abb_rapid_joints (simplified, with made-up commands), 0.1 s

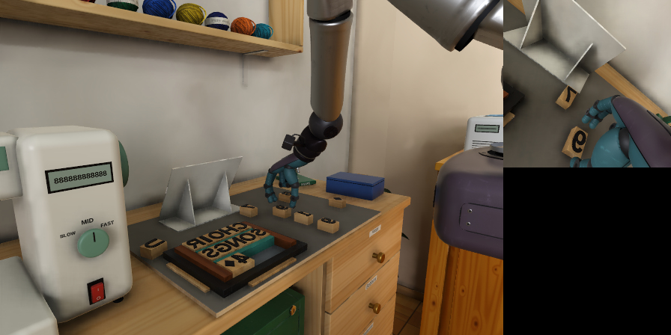R joints -12 53 -34 111 -55 -32 61, 551 -91 812, 0 0 -100, 100 -1 0, 52, tips 15 13 124, 23 80 125, 6 80 125, -10 40 66, -21 39 60. Torso joints 684. Base. Camera 63 521 1062, 69 -70 -20, -72 -70 -1
MoveAbsJ [-12.4,52.8,-34.0,110.7,-55.1,-32.5,60.5], v10, fine, tool0;
g_MoveTo 52.0;
Set_thumb [15.2,13.1,124.2];
Set_index [23.3,80.4,125.4];
Set_middle [6.2,79.8,125.0];
Set_ring [-9.7,39.9,65.5];
Set_little [-21.1,38.9,59.5];
Set_torso [684.0];
Set_base [0.0,0.0,0.0];

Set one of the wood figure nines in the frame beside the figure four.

MoveAbsJ [-12.3,55.4,-33.8,109.8,-52.8,-33.7,58.8], v150, fine, tool0;
g_MoveTo 52.1;
Set_thumb [15.2,13.0,124.3];
Set_index [23.3,80.6,125.4];
Set_middle [6.2,79.9,124.9];
Set_ring [-9.7,39.2,64.9];
Set_little [-21.0,39.6,58.7];
Set_base [0.0,-0.2,0.0];
